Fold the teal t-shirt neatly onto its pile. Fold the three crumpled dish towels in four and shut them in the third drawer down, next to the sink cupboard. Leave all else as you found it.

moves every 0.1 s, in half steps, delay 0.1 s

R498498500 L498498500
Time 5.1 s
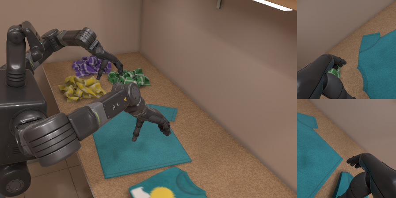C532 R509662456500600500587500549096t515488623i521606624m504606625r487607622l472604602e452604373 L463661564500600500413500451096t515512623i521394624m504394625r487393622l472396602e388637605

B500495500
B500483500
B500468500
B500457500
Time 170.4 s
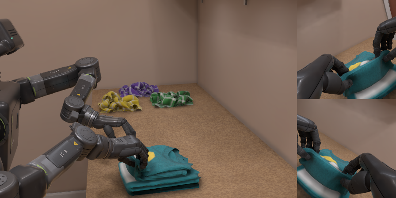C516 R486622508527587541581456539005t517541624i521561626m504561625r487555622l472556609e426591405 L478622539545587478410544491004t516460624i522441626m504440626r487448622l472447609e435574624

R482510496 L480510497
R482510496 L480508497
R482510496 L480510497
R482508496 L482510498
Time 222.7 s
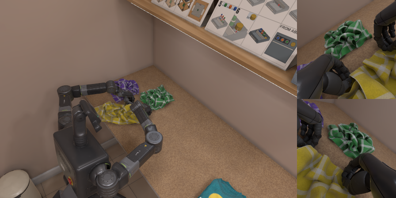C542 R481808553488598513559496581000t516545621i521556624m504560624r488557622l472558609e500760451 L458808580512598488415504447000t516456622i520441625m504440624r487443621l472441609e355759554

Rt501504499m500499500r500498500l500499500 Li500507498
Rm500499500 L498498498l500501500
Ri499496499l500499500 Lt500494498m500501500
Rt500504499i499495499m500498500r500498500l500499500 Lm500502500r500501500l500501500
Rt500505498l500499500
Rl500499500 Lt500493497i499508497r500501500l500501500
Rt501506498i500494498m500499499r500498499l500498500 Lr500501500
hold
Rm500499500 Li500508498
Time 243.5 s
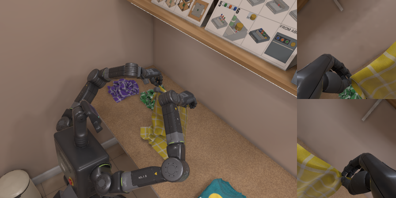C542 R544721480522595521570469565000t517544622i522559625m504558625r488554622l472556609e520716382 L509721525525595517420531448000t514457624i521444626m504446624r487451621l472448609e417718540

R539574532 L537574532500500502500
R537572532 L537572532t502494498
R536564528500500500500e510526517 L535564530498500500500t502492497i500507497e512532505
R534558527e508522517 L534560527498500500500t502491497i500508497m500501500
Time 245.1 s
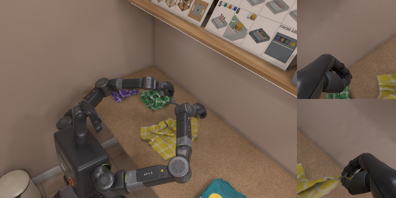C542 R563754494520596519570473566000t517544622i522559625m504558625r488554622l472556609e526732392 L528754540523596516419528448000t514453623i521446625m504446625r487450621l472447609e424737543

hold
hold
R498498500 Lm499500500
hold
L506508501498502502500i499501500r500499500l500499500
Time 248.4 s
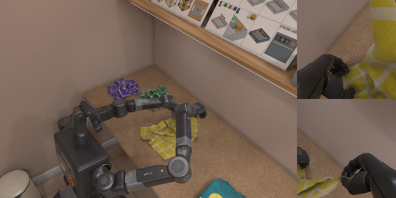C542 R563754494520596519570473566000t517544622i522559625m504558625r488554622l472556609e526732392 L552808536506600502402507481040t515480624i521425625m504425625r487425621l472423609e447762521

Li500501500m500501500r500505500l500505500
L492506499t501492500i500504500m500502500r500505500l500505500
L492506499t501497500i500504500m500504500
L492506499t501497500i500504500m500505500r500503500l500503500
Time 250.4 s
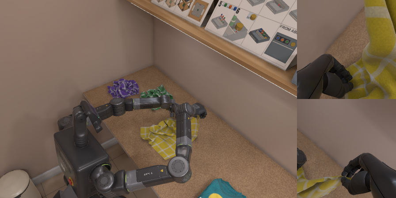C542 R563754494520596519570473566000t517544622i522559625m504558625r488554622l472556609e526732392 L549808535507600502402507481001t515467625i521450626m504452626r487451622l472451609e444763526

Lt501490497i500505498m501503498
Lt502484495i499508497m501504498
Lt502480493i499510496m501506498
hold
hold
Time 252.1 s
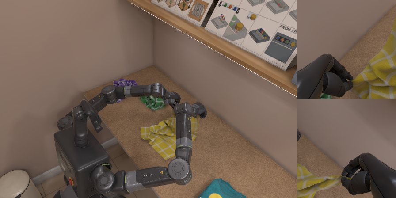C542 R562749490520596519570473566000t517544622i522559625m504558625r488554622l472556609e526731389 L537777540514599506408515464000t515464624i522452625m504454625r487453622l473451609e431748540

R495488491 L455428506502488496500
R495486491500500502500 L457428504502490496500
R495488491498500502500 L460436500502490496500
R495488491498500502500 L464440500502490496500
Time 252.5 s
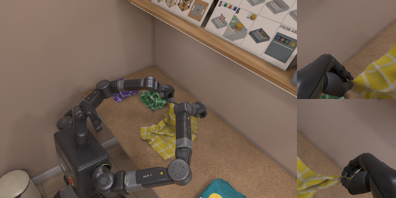C542 R561747488519596519570473566000t517544622i522559625m504558625r488554622l472556609e526730387 L527761541517598509413519455000t515464624i522452625m504454625r487453622l473451609e423741544

R495488491498500502500 L466444501502492496500
R495490493e496490498 L468448501502492496500
R495492493 L470454499502492498500e484476502
R497492494498500502500 L474460499502494498500e486474501
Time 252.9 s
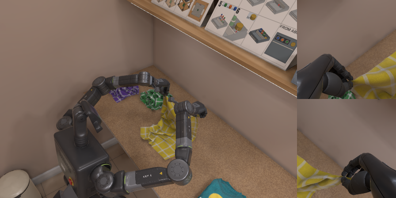C542 R561745487518597517571475566000t517544622i522559625m504558625r488554622l472556609e525728387 L521749541520597512417523449000t515464624i522452625m504454625r487453622l473451609e419736546

R496492496 L484474498
L492492499
hold
hold
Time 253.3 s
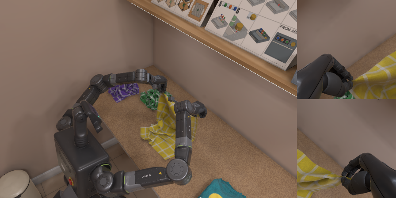C542 R560744486517597516571476566000t517544622i522559625m504558625r488554622l472556609e525727387 L517744541520597513418524447000t515464624i522452625m504454625r487453622l473451609e417732546

hold
hold
hold
R496496498 L496496498
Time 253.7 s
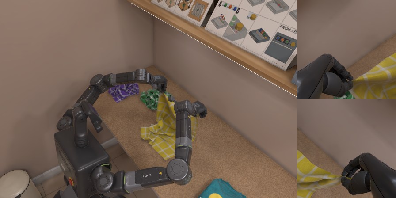C542 R560744486517597516571476566000t517544622i522559625m504558625r488554622l472556609e525727387 L517744541520597513418524447000t515464624i522452625m504454625r487453622l473451609e417732546

hold
hold
hold
hold
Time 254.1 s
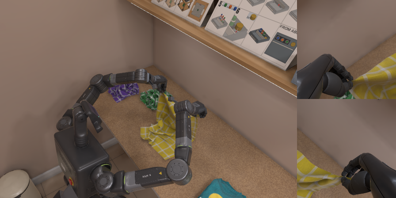C542 R560744486517597516571476566000t517544622i522559625m504558625r488554622l472556609e525727386 L517744541520597513418524447000t515464624i522452625m504454625r487453622l473451609e417732546

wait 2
L498498500
hold
R498480498502500498500 L496480500500500498500
R498456498505500494500 L494456501503500494500
R496438496507500493500 L494438501505500492500
R496432496507500493500 L494434501507500493500
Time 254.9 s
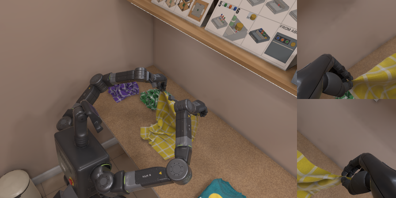C542 R561740486519597518571474566000t517544622i522559625m504558625r488554622l472556609e525726386 L517740541522597514419526448000t515464624i522452625m504454625r487453622l473451609e417730545

R498426496507500493500 L494426499507500491500
R498420496507500491500e487470505 L494422501505500488500
R498416496509500491500e486468503 L494414501507500489500
R498408496511500489500 L494408501509500487500
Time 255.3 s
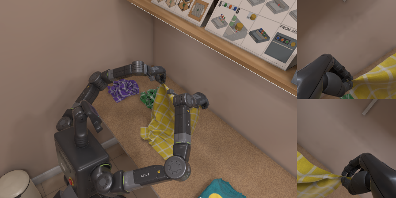C542 R561726485524595522569467565000t517544622i522559625m504558625r488554622l472556609e523721387 L516726542527595518420533449000t515464624i522452625m504454625r487453622l473451609e417724543

R504406498511500489500 L500408504509500487500
R508408505511500487500 L505408509507500487500e509460473
R513414509511502487500 L511412513507500487500e509462471
R515416512511500489500 L513418515509500487500
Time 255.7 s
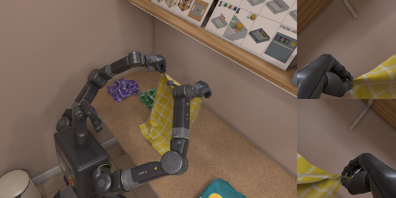C542 R562704485532590530566456561000t517544622i522559625m504558625r488554622l472556609e519714390 L517704543537590524424544451000t515464624i522452625m504454625r487453622l473451609e417716538

R515424512509500489500 L513426515509500487500
R515432512509500491500 L515432513507498489500
R515438512509500491500 L515440513507498491500
R515446512507502491500 L513444511507500491500
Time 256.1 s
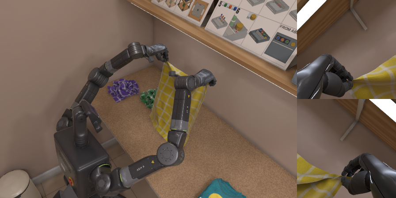C542 R567688488538585536562447558000t517544622i522559625m504558625r488554622l472556609e516709397 L521688547544585529429553454000t515464624i522452625m504454625r487453622l473451609e421709531

R507466507 L507466509
R500484502502500498500 L500484502502500496500
hold
hold
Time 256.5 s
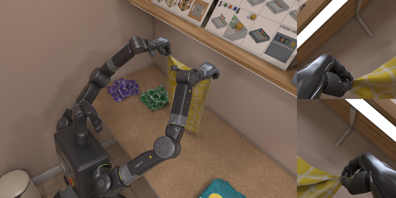C542 R569681490542582539560443556000t517544622i522559625m504558625r488554622l472556609e513706402 L523680549547582531431557455000t515464624i522452625m504454625r487453622l473451609e424706526

hold
hold
B500499500
B500492500
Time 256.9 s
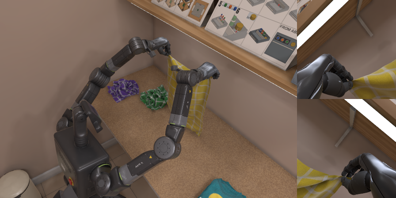C542 R569681490542582539560443556000t517544622i522559625m504558625r488554622l472556609e513706402 L523680549548582532431557456000t515464624i522452625m504454625r487453622l473451609e424706527

B500479500
B500465500
B500455500
B500448499
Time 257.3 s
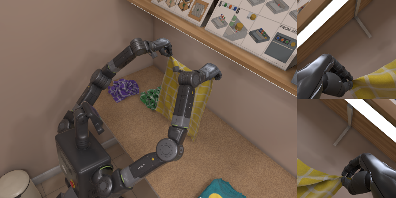C542 R573680485542582539560443556000t517544622i522559625m504558625r488554622l472556609e518706395 L527681544548582531431557455000t515464624i522452625m504454625r487453622l473451609e429706520

B500448499
B500453500
B500462500
B500476500
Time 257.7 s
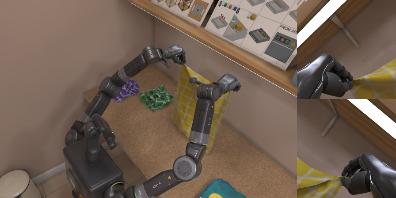C542 R589681464542582539561443555000t517544622i522559625m504558625r488554622l472556609e532706377 L543680523548582532431557456000t515464624i522452625m504454625r487453622l473451609e442706503

B500490500
hold
hold
L498498498
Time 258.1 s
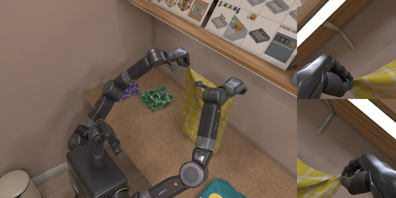C542 R592681461542582539560443556000t517544622i522559625m504558625r488554622l472556609e535706373 L546680520548582532431557456000t515464624i522452625m504454625r487453622l473451609e446707498

hold
hold
R498498498
hold
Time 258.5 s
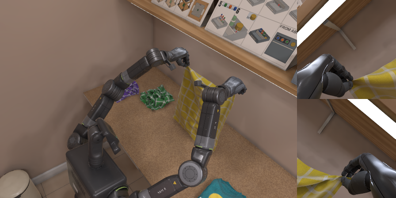C542 R592681460542582539560443555000t517544622i522559625m504558625r488554622l472556609e535706372 L546680519548582532431557456000t515464624i522452625m504454625r487453622l473451609e446706498

hold
R496498500
hold
L498498498
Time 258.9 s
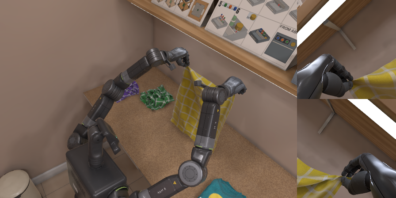C542 R592681461542582539560443556000t517544622i522559625m504558625r488554622l472556609e535706373 L546680520548582532431557456000t515464624i522452625m504454625r487453622l473451609e446706498

hold
hold
hold
hold
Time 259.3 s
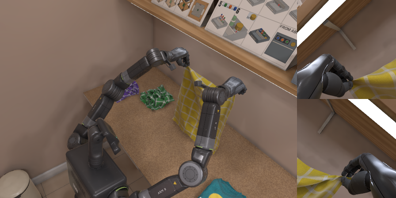C542 R592681461542582539560443556000t517544622i522559625m504558625r488554622l472556609e535706372 L546680520548582532431557456000t515464624i522452625m504454625r487453622l473451609e446706498

hold
hold
hold
hold
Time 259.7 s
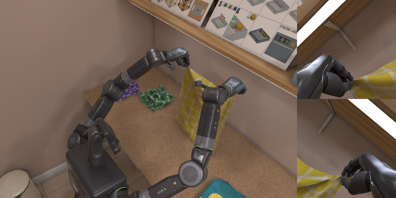C542 R592681461542582539560443556000t517544622i522559625m504558625r488554622l472556609e535706372 L546680520548582532431557456000t515464624i522452625m504454625r487453622l473451609e446706498

hold
hold
R483502488 L481504488
R470508477498500502500 L468510479498500502500
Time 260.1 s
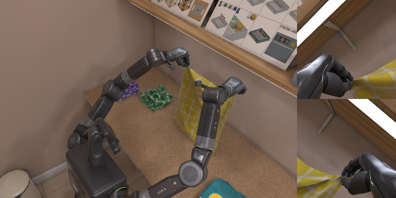C542 R592681461542582539560443556000t517544622i522559625m504558625r488554622l472556609e535706372 L546680520548582532431557456000t515464624i522452625m504454625r487453622l473451609e446706498

R465510470 L462512476
R463512472498500502500 L460514474498500504500
R464518472496500504500 L462518474498500504500
R464522472 L464520474496500504500
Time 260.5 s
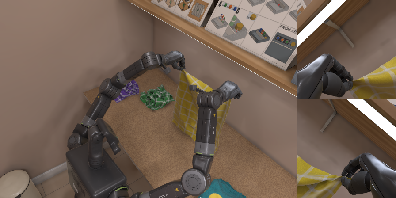C542 R585683455541583538561444556000t517544622i522559625m504558625r488554622l472556609e538708364 L539683515547583531431556455000t515464624i522452625m504454625r487453622l473451609e441708504

R464524472496498504500 L463524472495500506500
R463528472495498506500 L461528470
R461532470495500506500e504510462 L461532470497500506500e474510522
R459538470495500506500e504510458 L459538470495500506500e474510520
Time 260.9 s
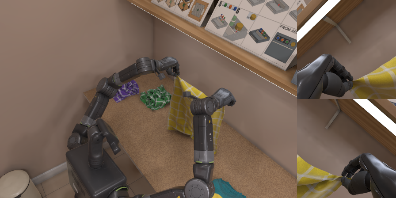C542 R578689449539585536562447558000t517544622i522559625m504558625r488554622l472556609e540711356 L531689509545585529429553454000t515464624i522452625m504454625r487453622l473451609e436711509

R457542470495500506500 L459542468495500506500e478514520
R457548468495500506500 L459548468495502508500e478520522
R459552468493500505500 L457552470495502508500e478518520
R457554468493500505500 L455554467495500506500e476518520
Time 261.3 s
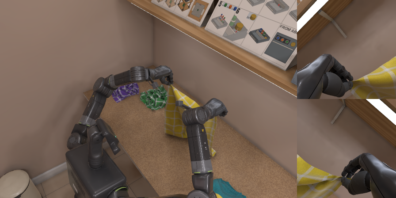C542 R569699442536587533564451559000t517544622i522559625m504558625r488554622l472556609e541714347 L523699502541587527427549453000t515464624i522452625m504454625r487453622l473451609e430714513

R455554467495500506500 L455554467495500506500
R455554467495500508500 L455554465495500508500
R455552467493498507500 L457554466495500510500
R457550468491498507500 L459550468495500510500
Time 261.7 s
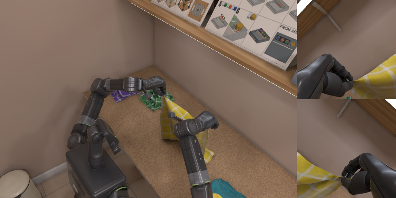C542 R561710436533589531566455561000t517544622i522559625m504558625r488554622l472556609e541719339 L514710496538589524425545451000t515464624i522452625m504454625r487453622l473451609e425718518

R459550468491500509500 L457550470493500509500
R459548470491500509500 L459548470493500509500
R461546472491500507500e494508475 L461546470493500511500
R463544472493500507500 L463544470495500510500
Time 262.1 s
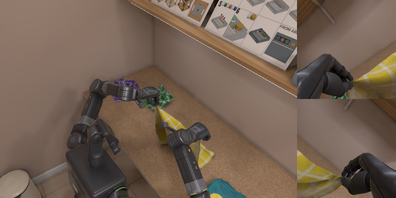C542 R551723428527593525568463563000t517544622i522559625m504558625r488554622l472556609e541723333 L504723488532593520422537449000t515464624i522452625m504454625r487453622l473451609e423721520

R464542472493500509500 L464542472495500510500e494504503
R466540475493500507500 L466540475495500510500e484494502
R468536477493500507500 L470536479495500508500e476486500
R470534479493500507500 L472536479495500508500e484494502
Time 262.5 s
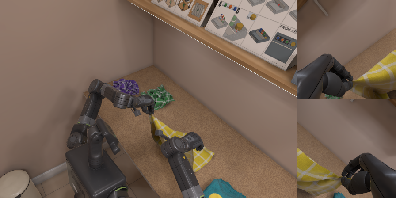C542 R543733422522595520570470565000t517544622i522559625m504558625r488554622l472556609e540726327 L497733482525595517420530448000t515464624i522452625m504454625r487453622l473451609e420722521

R472532481493500505500 L472534479495500508500e494502503
R476532482493500505500 L474532481495500508500
R476530482495500506500 L475530484495500506500
R477526484496500504500 L477526484495500506500e492498501
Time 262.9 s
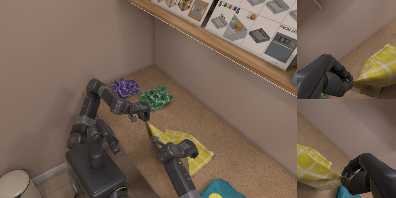C542 R537741417517597516571476566000t517544622i522559625m504558625r488554622l472556609e539728325 L491741477520597513419524447000t515464624i522452625m504454625r487453622l473451609e418722521

R485514490 L485516488e492492499
hold
R496498500500500502500
R498500500
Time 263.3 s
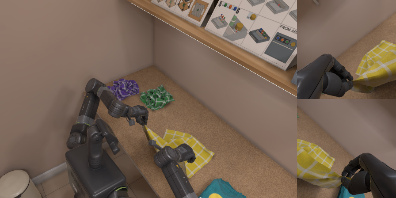C542 R534745415516598514571479567000t517544622i522559625m504558625r488554622l472556609e539729323 L488745475518598511418521447000t515464624i522452625m504454625r487453622l473451609e417721521

hold
hold
hold
hold
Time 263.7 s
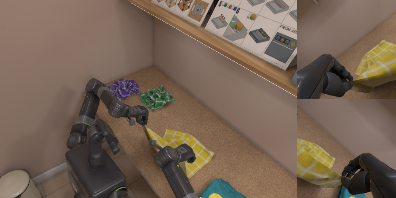C542 R534745415515598514572480567000t517544622i522559625m504558625r488554622l472556609e539729323 L488745475517598511418521447000t515464624i522452625m504454625r487453622l473451609e417721521

hold
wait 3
R493502505 L489502511
R489506511 L480506520
R485510515 L475510530
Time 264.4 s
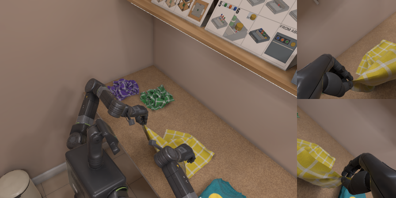C542 R534746416515598514572479567000t517544622i522559625m504558625r488554622l472556609e539729324 L487746476518598511418521447000t515464624i522452625m504454625r487453622l473451609e416722522

R484510517 L473512532
R487510515 L473512530
R489508511 L478508524
R493504505 L489502513
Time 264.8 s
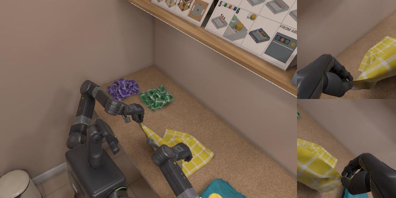C542 R531748419515598514572480567000t517544622i522559625m504558625r488554622l472556609e541727327 L482749483518598511418521447000t515464624i522452625m504454625r487453622l473451609e408727525

hold
L498498498
hold
hold
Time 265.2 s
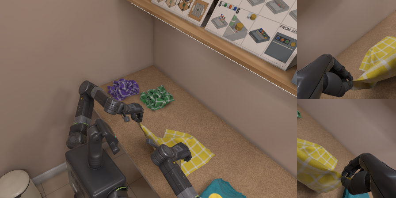C542 R531749420515598514572480567000t517544622i522559625m504558625r488554622l472556609e541727328 L481749484518598511418521447000t515464624i522452625m504454625r487453622l473451609e405728526

L498498500
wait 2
B495500500
B482500500
B467500499
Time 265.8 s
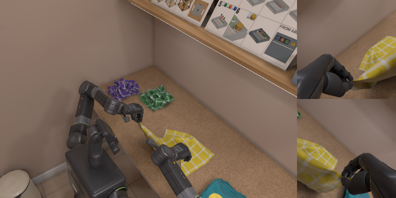C542 R530749419515598514572480567000t517544622i522559625m504558625r488554622l472556609e540727328 L481750483517598511418520447000t515464624i522452625m504454625r487453622l473451609e404728525

B454500499
B449500500
B451500500
B462500499
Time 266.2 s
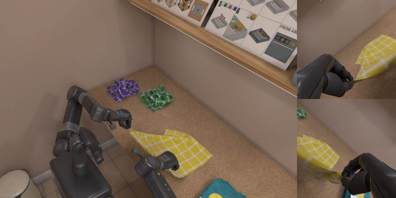C542 R513748406516598514572479566000t517544622i522559625m504558625r488554622l472556609e526727316 L463748470518598512418522447000t515464624i522452625m504454625r487453622l473451609e390728514

B477500499
hold
hold
R504502504
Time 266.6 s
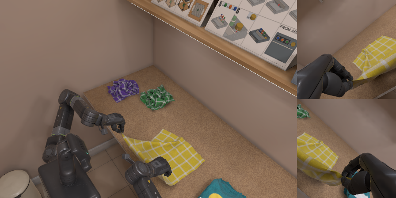C542 R507749401515598514572479566000t517544622i522559625m504558625r488554622l472556609e517727310 L457749465518598511418521447000t515464624i522452625m504454625r487453622l473451609e382728507

hold
hold
hold
hold
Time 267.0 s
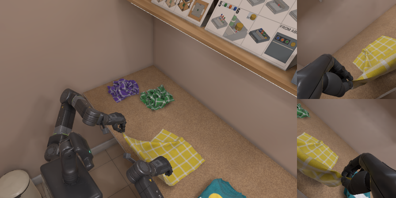C542 R507749401515598514572479566000t517544622i522559625m504558625r488554622l472556609e517727310 L458749465518598511418521447000t515464624i522452625m504454625r487453622l473451609e382728508

hold
hold
hold
hold
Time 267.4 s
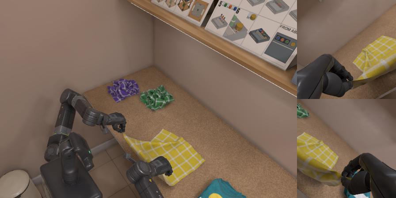C542 R507749401515598514572480566000t517544622i522559625m504558625r488554622l472556609e517727310 L458749466518598511418521447000t515464624i522452625m504454625r487453622l473451609e382728507

hold
R513486513502500498500 L515490513502500498500
R529474529504500496500 L531480529503500494500
R539468536505500494500 L539476538503500494500
R539468536505500494500 L539474538505500494500
